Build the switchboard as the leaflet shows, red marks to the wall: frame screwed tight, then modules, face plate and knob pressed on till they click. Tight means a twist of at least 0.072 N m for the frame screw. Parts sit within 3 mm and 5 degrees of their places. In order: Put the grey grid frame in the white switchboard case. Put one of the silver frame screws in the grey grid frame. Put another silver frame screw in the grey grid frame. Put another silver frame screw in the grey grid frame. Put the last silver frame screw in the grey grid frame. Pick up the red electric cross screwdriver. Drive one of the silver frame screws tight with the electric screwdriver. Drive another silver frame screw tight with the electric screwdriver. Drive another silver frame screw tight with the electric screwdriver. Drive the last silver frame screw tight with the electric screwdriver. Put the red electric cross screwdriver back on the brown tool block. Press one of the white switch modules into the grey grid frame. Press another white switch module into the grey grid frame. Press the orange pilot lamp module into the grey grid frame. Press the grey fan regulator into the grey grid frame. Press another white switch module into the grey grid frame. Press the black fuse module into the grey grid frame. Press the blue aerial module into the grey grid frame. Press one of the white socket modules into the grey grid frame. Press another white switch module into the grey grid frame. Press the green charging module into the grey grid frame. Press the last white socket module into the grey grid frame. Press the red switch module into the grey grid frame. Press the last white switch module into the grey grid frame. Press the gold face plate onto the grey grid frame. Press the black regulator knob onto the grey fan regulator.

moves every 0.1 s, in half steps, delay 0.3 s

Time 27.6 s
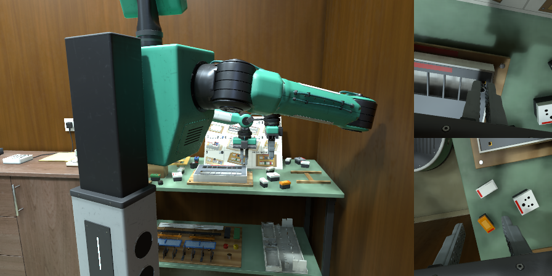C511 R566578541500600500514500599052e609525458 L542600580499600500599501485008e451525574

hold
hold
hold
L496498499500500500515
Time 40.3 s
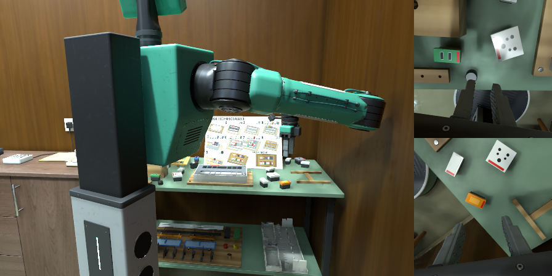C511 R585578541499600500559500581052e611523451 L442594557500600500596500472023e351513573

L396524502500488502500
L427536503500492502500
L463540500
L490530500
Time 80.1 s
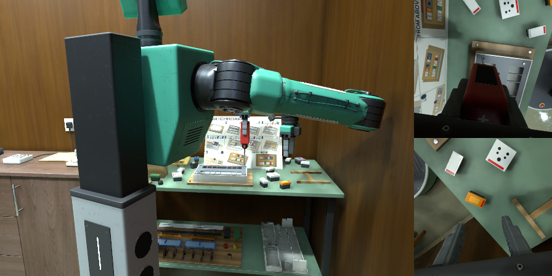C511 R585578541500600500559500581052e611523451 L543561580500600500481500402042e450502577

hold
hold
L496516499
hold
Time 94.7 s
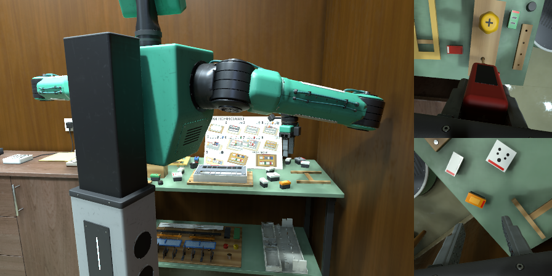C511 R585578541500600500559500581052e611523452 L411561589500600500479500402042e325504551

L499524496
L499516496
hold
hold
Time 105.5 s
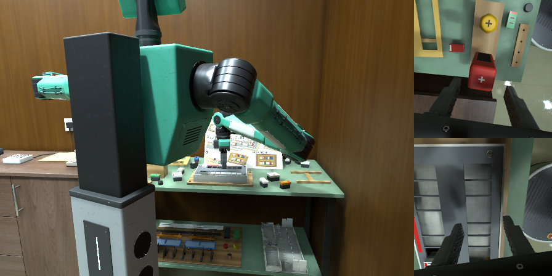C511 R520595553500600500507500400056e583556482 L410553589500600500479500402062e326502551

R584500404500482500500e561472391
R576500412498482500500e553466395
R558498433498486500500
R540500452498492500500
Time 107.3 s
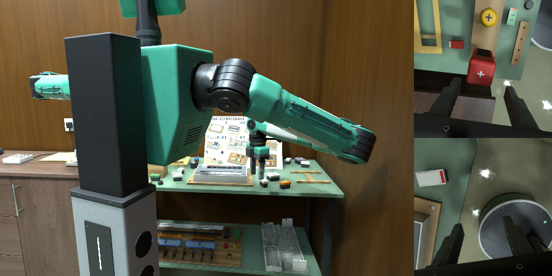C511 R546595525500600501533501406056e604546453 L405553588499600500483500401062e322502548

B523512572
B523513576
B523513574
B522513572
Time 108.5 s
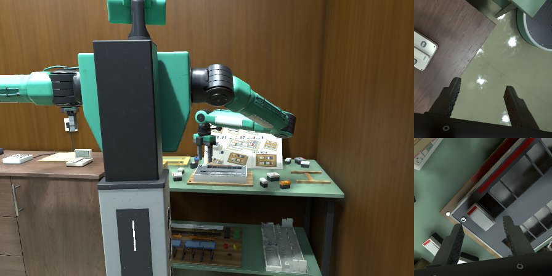C511 R493595584500600500573500431056e578546545 L338553576500600500530500405062e284502501

hold
hold
hold
hold
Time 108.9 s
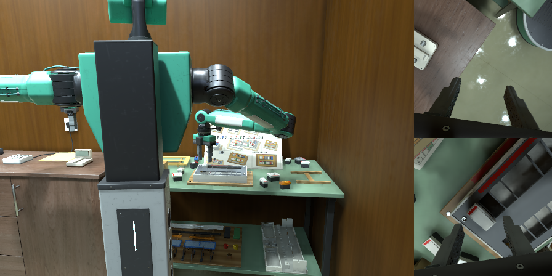C511 R494595583500600500573500431056e578546545 L339553576500600500530500405062e284502501

R523498492500492500500
R546498486500484500500
R575500478500474500500
R596500471500466500500
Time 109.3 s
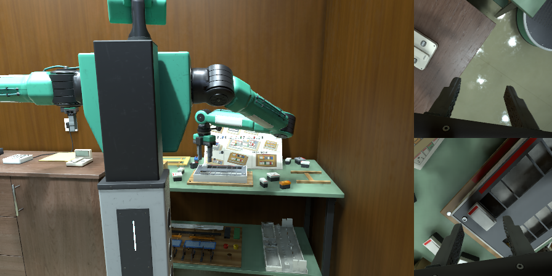C511 R495595583500600500574500433056e579546544 L339553576500600500530500405062e284502501

R613500470500460500500
R618498472499456502500
R621498478499454502500
R621498485500454500500
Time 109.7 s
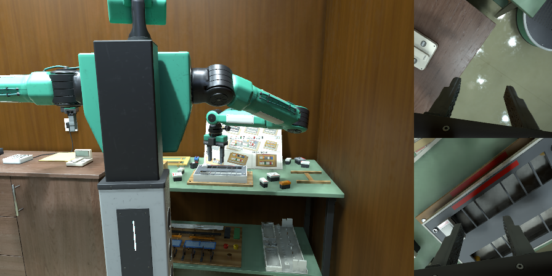C511 R514595578500600500587500451056e593536530 L339553576500600500530500405062e284502501

R622500496500452500500
R620500501500452500500
R621498512500450500500
R621498520500450500500
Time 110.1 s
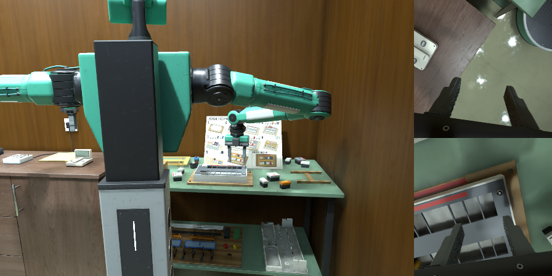C511 R539595575500600500599500483056e604520511 L339553576500600500530500405062e284502501

R616500531500450500500
R614500539501450498500
R611500549501450498500
R608498558500450500500
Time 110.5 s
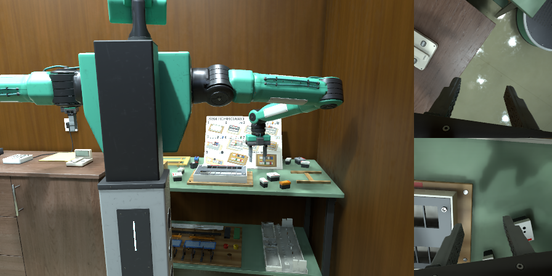C511 R564595579499600500598501519056e606510502 L339553576500600500530500405062e284502501

R602498567502450501500
R596498571502452499500
R594500579501454498500e485534554
R588498584501456498500e480536571
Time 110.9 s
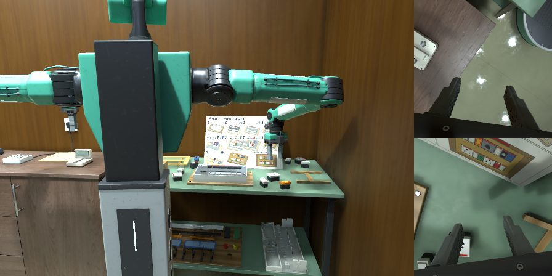C511 R587595590499600499585501552056e606512504 L339553576500600500530500405062e284502501

R578498583501458498500e475536574
R566498573502462499500e473538573
R550498556502472499500
R533498537501482498500
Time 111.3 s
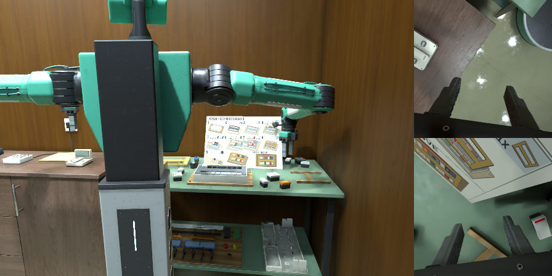C511 R606596607499600499565501576056e602519517 L340553576499600500530500405062e284503501

R515496519501490498500
R504496507
hold
R499498498501500498500
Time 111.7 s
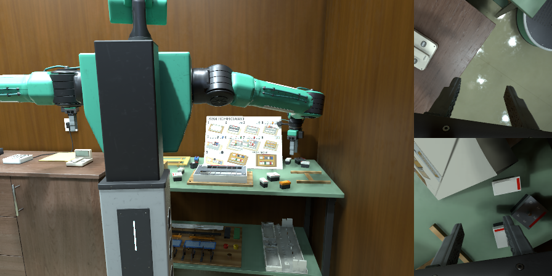C511 R614596616499600499552501585056e598523525 L340553576499600500530500405062e284502501

R498500499
R498502508505500506500
R496506515507500510500
R497512526509500513500
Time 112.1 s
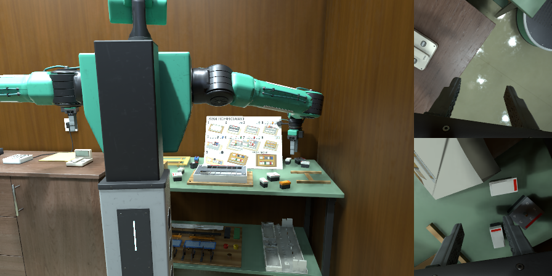C511 R614596616500600500552500585056e598523526 L339553576500600500530500405062e284502501

R494518534511500513500
R495520540511500513500
R495518538509500513500
R496514530508500515500
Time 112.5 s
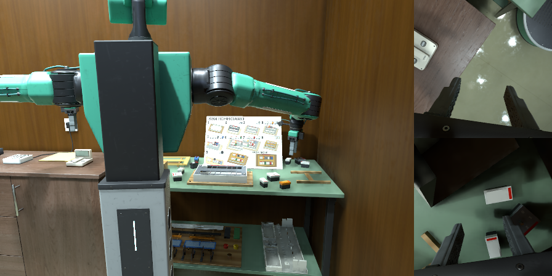C511 R613598621491599506552500585056e596526529 L339553576500600500530500405062e284502501

R496508520509500513500
R497504510506500508500
R499498502
hold
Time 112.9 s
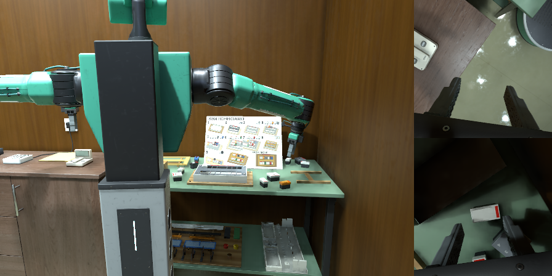C511 R613602628481598512552500585056e592530535 L339553576500600500530500405062e284502501

hold
hold
hold
R496496499
hold
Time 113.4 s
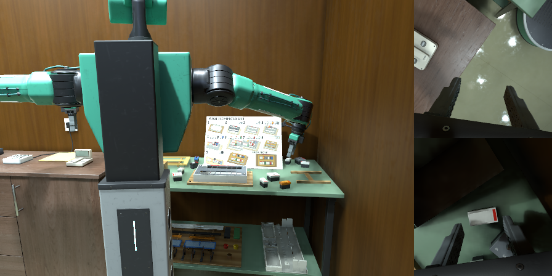C511 R613602629480597513552500585056e591530536 L339553576500600500530500405062e284502501

hold
hold
R496508501
R491520502500498500500
R489526503
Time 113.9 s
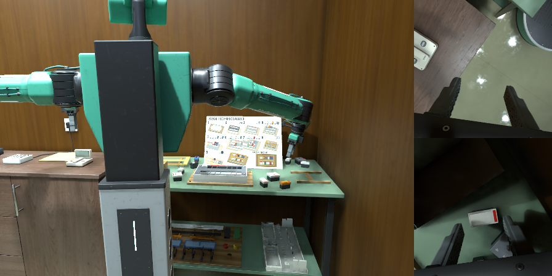C511 R612602629480597513552500585056e592530536 L339553576500600500530500405062e284502501

R493524502
R496520499
R496514499
R496506499
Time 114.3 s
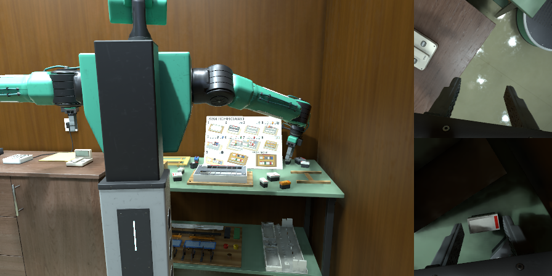C511 R611607630480597512551500586056e590533538 L339553576500600500530500405062e284502501

hold
hold
hold
R501498498500500500473
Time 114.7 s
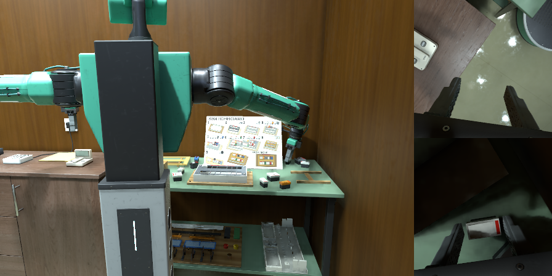C511 R610609630480597512551500586056e589534538 L339553576500600500530500405062e284502501

hold
R499498498
hold
R499490498
R501478498
R501462498
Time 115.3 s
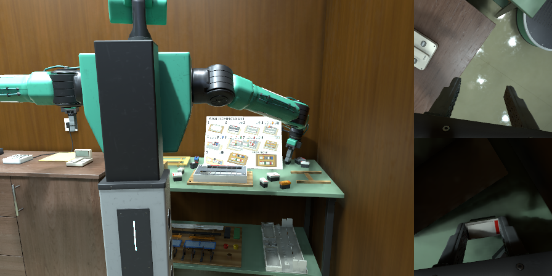C511 R610609630480597512551500586044e589534538 L339553576500600500530500405062e284502501

R499452498
R502456480
R509470446e537472442
R513486418
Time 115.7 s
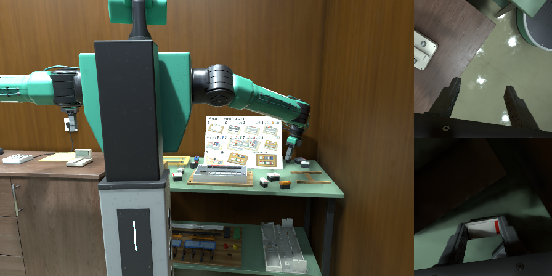C511 R610604630480597512551500586044e591531537 L339553576500600500530500405062e284502501

R514494408
R510508430
R504530466
R498542493
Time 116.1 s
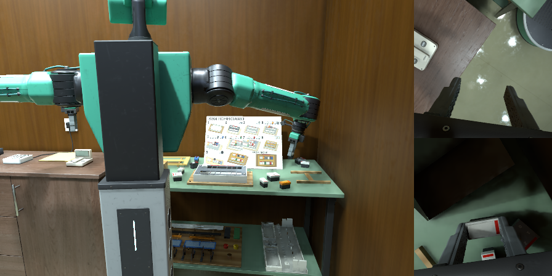C511 R612599618480597512551499586044e600525521 L339553576500600500530500405062e284502501

R498538499
R501526498
R499516496
R499508496
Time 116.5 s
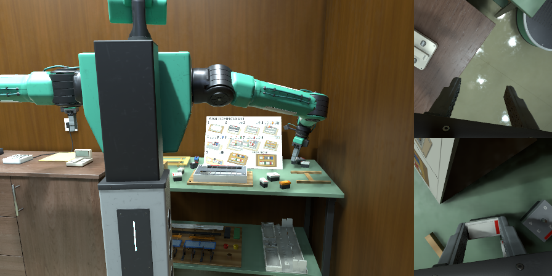C511 R613606612480597512551500586044e600527519 L339553576500600500530500405062e284502501

R499504498
hold
hold
R500498500502500501512
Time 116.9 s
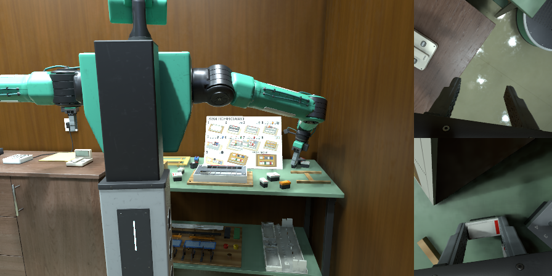C511 R613609612480597512551500586044e599528520 L339553576499600500530500405062e284502501

hold
hold
R499498498
R499492496
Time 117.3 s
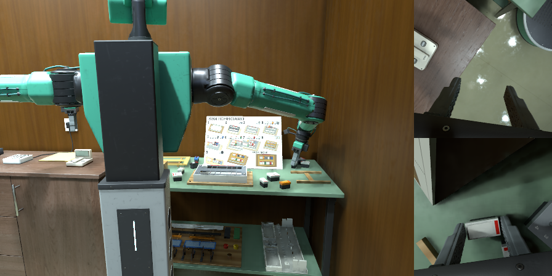C511 R613609612480597513551499586056e599528519 L339553576500600500530500405062e284502501

R503480497
R506468495
R508458494
R506462493497500497500
R503478497495500490500
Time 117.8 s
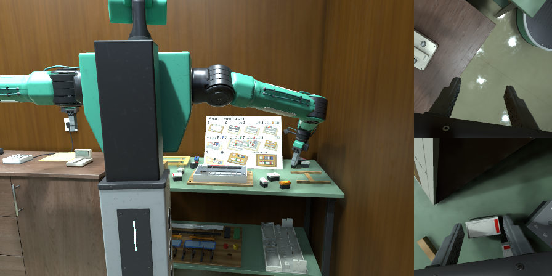C511 R614607612480597513551499586056e600526518 L339553576499600500530500405062e284502501

R496492499491500487500
R496496501492500485500
R494494500492500485500
R494494500492500485500
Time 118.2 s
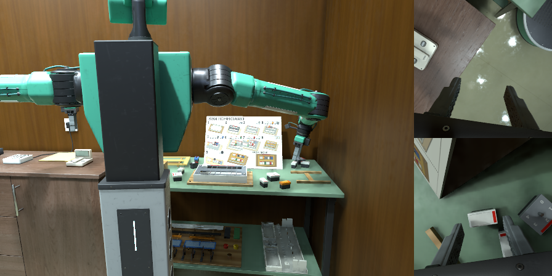C511 R615602611484598510551499586056e601524518 L339553576499600500530500405062e284502501

R494494500492500485500
R496496501492500485500
R498496499493500490500
R500496500497500495500
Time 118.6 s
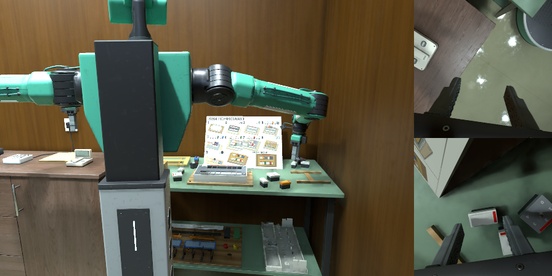C511 R614601612494600504551499586056e600524520 L339553576499600500530500405062e284502501

hold
hold
hold
R499516496
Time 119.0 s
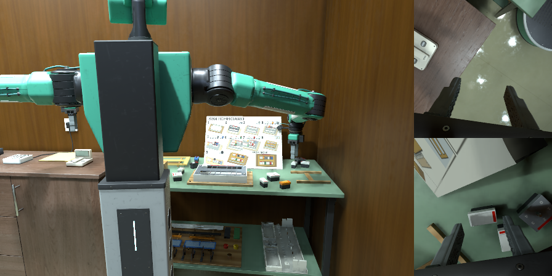C511 R614601612500600500551500586056e599525522 L339553576500600500530500405062e284502501

R500532492
R500538494e495508511
R501530498e494506513
R498516499e495508511
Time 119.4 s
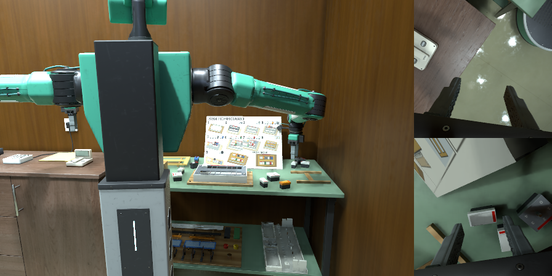C511 R614603611500600500551500586056e599526522 L339553576500600500530500405062e284502501

R499506498
R501498498500500500500
hold
hold
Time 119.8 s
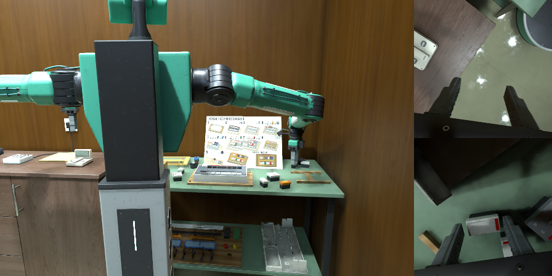C511 R614609611500600500551500586056e599527523 L339553576500600500530500405062e284502501

R499498498500500500472
hold
hold
hold
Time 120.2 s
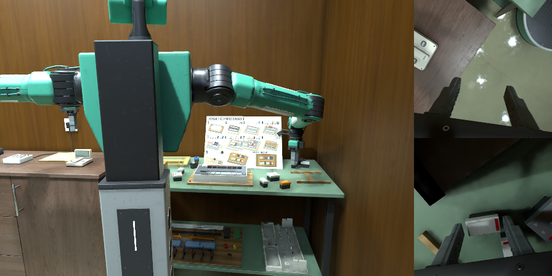C511 R614609611500600500551500586056e598527523 L339553576500600500530500405062e284502501

R499494498
R499476498
R499452498
R491428489500498500500
R478414475500496500500
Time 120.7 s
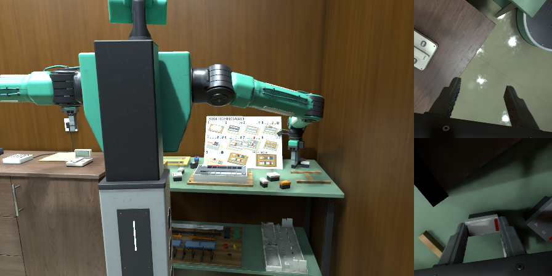C511 R614608611500600500551500586044e599526522 L339553576500600500530500405062e284502501

R454428449500494500500
R432454426499492502500
R417480412499490502500
R413492411499490502500
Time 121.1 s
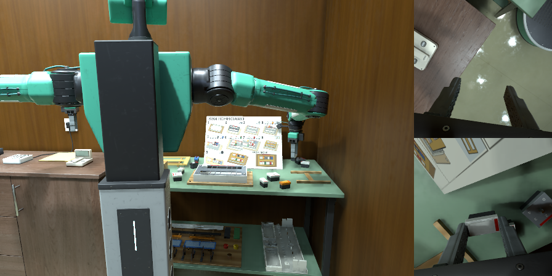C511 R611593608501600501550499587044e603518515 L339553576499600500530500405062e284502501

R407500411498490501500
R403500416498490501500
R399500425499490502500
R394500428499488502500
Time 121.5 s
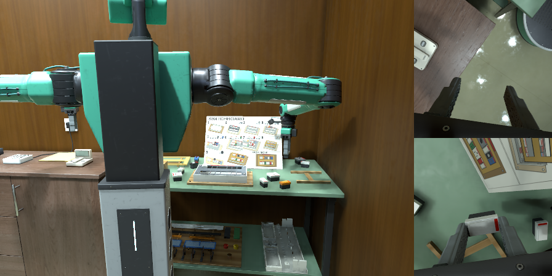C511 R594589591501600501543499590044e607508500 L339553576500600500530500405062e284502501

R391500437499488502500
R388500449499488502500
R381500464499488502500
R380498476498488501500
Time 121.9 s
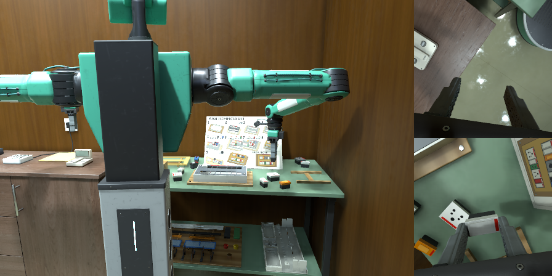C511 R573590576501600500536499593044e607503495 L339553576500600500530500405062e284502501

R377498492499488502500
R379500507500490500500e478574583
R381500522500490500500
R380498532500490500500
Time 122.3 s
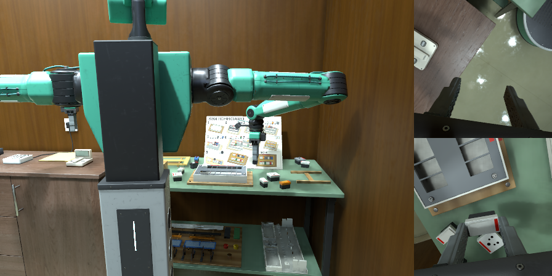C511 R548589569500600500528500596044e606512503 L339553576500600500530500405062e284502501

R384498535499490502500
R384498535502490501500
R393500534502490501500
R404502529500490500500
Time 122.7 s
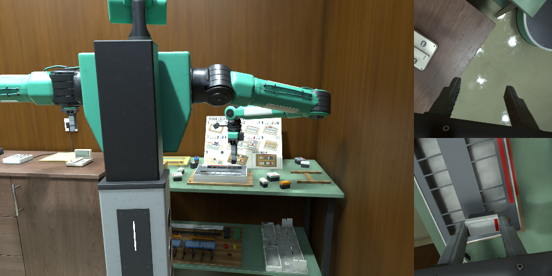C511 R523590575500600500521500598044e597529525 L339553576499600500530500405062e284502501

R436514519
R471526508
R494520500
R501506498
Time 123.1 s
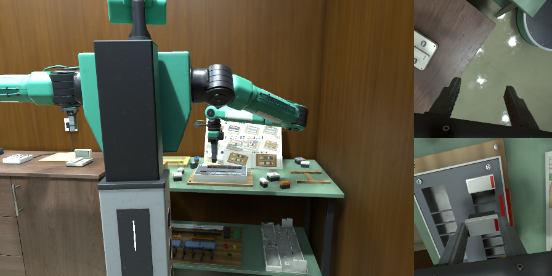C511 R502590582500600499514501599044e584540541 L339553576500600500530500405062e284502501

hold
hold
hold
hold
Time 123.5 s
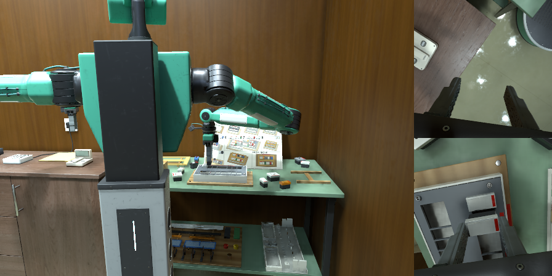C511 R500594583500600500514500599044e583542542 L339553576500600500530500405062e284502501

R503500497
hold
hold
hold
R502504501e501496502
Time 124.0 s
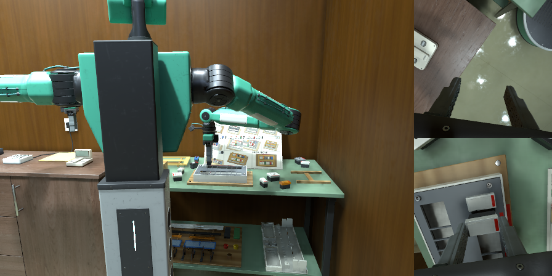C511 R500594583500600500514500599044e583542542 L339553576500600500530500405062e284502501

R504512501
R502518501
R501522498
R501524498
R502524499
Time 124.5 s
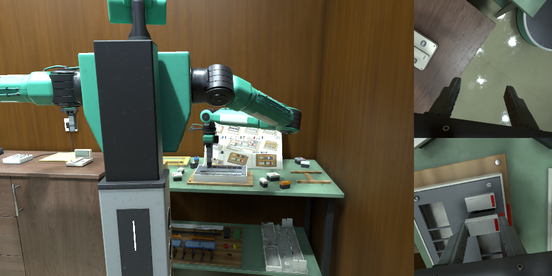C511 R500596583500600499514500599044e583542541 L339553576500600500530500405062e284502501

R502528499
R501532498
R501528496
R501520496500498500500
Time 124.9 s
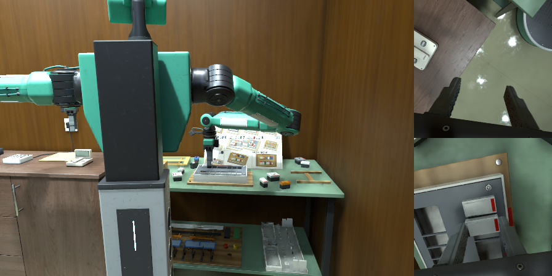C511 R500600583500600500514500599044e583544541 L339553576500600500530500405062e284502501

R501512496
R501502496
R501500496
hold
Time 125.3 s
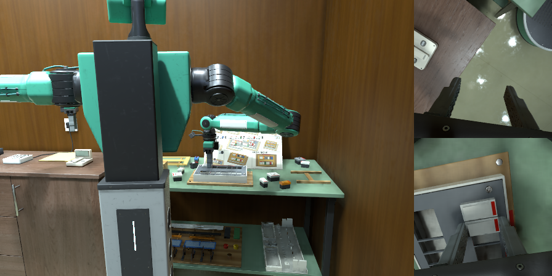C511 R500602583500600500514500599044e583544541 L339553575500600500530500405062e284502501

hold
hold
R501500496500500500512
hold
